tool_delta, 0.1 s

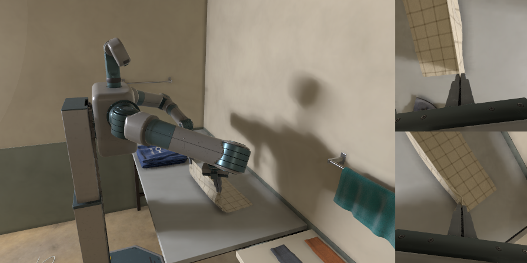R 127 764 1154, 18 95 26, 95 -10 -29, 2. L -23 777 1481, 13 99 7, -89 15 -43, 2. Base. Camera 900, 1 36 93, 100 -2 0

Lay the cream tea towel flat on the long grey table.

R525523499507501505504 L499474496491500499498 B500500500
